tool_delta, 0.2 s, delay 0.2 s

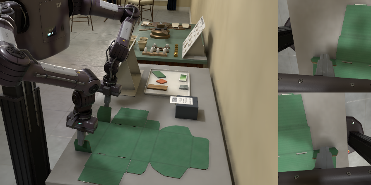R -216 692 965, -12 99 7, -97 -13 22, 0. L -143 692 1272, -13 99 0, 96 13 -23, 0. Base. Camera 1546, 1 44 90, 100 -2 0

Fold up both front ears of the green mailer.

R444499523515485499501 L443501523485485501500
